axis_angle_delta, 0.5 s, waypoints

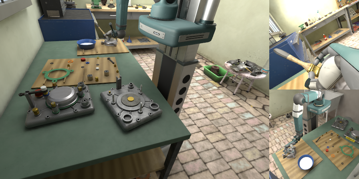R 156 -631 882, 65 -67 -36, -72 -69 -2, 11, tips 17 27 108, 18 63 109, 6 45 62. Base. Camera 558 629 1251, -41 -69 -59, -88 47 6

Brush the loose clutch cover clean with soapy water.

position: -1.2 -1.6 0.0; rotation: 0.10 0.00 -1.00 0.9; gripper: 0.0; thumb: 0.0 1.0 -0.6; index: 0.3 -1.6 -0.9; middle: 0.0 0.0 0.0
base: 0.0 0.0 0.0
